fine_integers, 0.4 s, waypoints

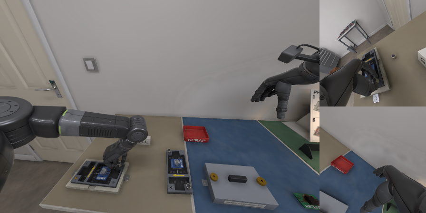R 534 -327 309, 0 0 -100, 100 0 0, 96, tips 15 -12 123, 21 106 124, 4 106 125, -13 107 122, -28 104 102. L 448 223 54, 0 0 -100, 18 -98 0, 10, tips 15 -32 124, 24 -57 125, 7 -57 125, -10 -42 56, -22 -42 51. Base. Camera 168 8 497, 87 9 -48, 10 -100 -2
53441,-32695,30948,-22203,-22191,11,9600,1495,-1203,12307,2111,10564,12424,395,10632,12533,-1254,10667,12163,-2815,10435,10223,44788,22323,5381,31271,2815,-19,977,1539,-3232,12422,2419,-5722,12549,670,-5696,12536,-971,-4240,5612,-2190,-4169,5086,0,0,0

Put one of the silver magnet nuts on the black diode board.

53432,-32713,30981,-22199,-22194,5,9600,1492,-1201,12307,2112,10562,12425,393,10631,12533,-1256,10666,12164,-2815,10434,10224,44745,22270,4558,31262,2803,-35,0,1553,-4456,12034,2279,-5198,12353,607,-4913,12157,-981,-4238,5603,-2128,-4091,5164,6,9,-3
